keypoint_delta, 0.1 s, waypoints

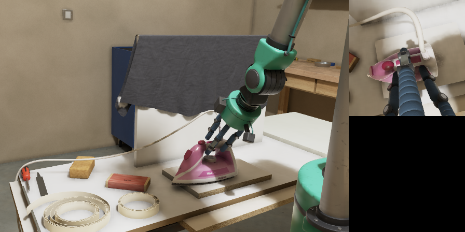R 140 401 1167, -34 80 50, 50 -30 81, 52. Camera 566, 1 26 97, 100 -5 0

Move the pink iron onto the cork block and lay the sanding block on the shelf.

R498505503500501500499500500
